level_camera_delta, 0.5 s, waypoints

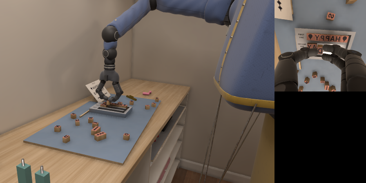R -140 381 1112, 0 100 0, 96 0 -28, 10, tips 0 -18 159, 15 15 160, -15 15 160. Base. Camera 455, 1 28 96, 100 -5 0

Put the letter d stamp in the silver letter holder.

R499508500500500500490t500503499i500497499m500497499 B500500500
